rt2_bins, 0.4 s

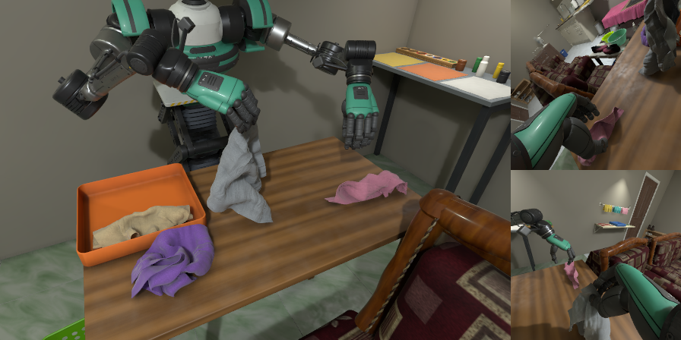R 593 -76 265, -18 49 -85, 78 59 18, 0, tips 16 44 122, 21 59 124, 4 58 124, -13 55 122, -28 57 109. L 618 206 156, -1 0 -100, -86 50 1, 44, tips 15 -17 124, 21 -77 125, 4 -77 125, -13 -78 122, -28 -79 110. Base. Camera 1140 -333 541, -73 38 -56, 46 89 1

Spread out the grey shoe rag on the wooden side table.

0 113 128 162 148 143 102 254 128 128 128 128 128 128 128 128 128 128 128 128 128 128 128 128 128 128 128 128 128 136 128 128 128 128 128 128 128 128 128 128 128 128 128 128 128 128 128 128
